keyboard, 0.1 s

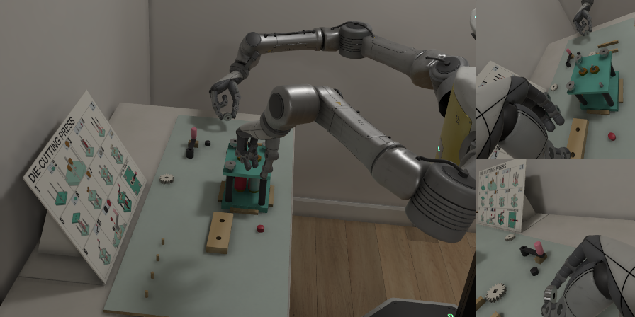R 12 894 1757, 19 70 -68, -97 3 -23, 11, tips 15 31 134, 16 69 135, 7 48 68, -11 45 61. L 82 726 1176, 0 100 0, 57 0 -82, 31, tips 15 -27 134, 26 -74 135, 7 -74 135, -11 -43 71. Base. Camera 958, 3 51 86, 100 -5 0

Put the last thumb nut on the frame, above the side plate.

R> x11
